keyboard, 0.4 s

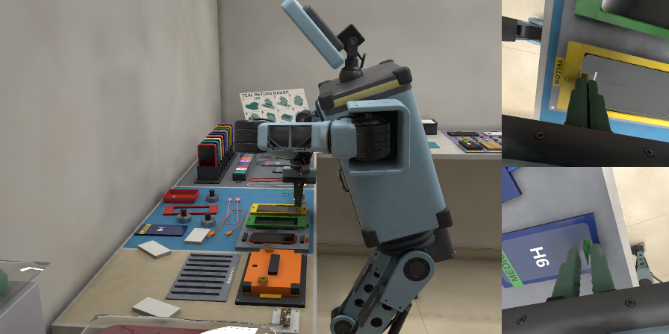R 224 602 2183, -1 100 1, 97 1 -24, 13. L 149 586 1639, -5 100 -7, -99 -4 12, 1. Base. Camera 1486, -1 27 96, 100 2 0

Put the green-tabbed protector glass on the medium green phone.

R> r1 x5 L> a3 f5 s2 i3 l2 z2
